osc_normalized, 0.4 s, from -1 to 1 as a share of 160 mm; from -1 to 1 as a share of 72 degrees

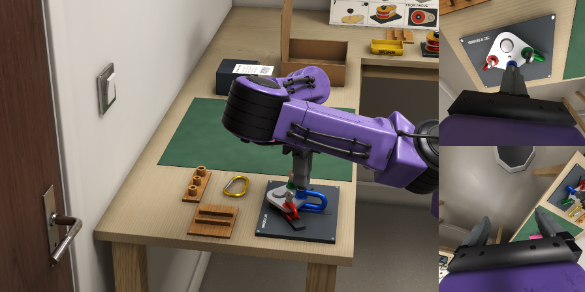R 345 -99 352, 0 0 -100, 0 100 0, 94. L 420 244 82, 0 0 -100, 48 -88 0, 4. Camera -700 1032 839, 79 -42 -45, -47 -88 0

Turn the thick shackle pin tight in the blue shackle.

[0.000, 0.000, 0.000, 0.000, 0.000, 0.000, -1.00, 0.000, -0.001, -0.002, 0.002, 0.003, -0.665, 1.00]
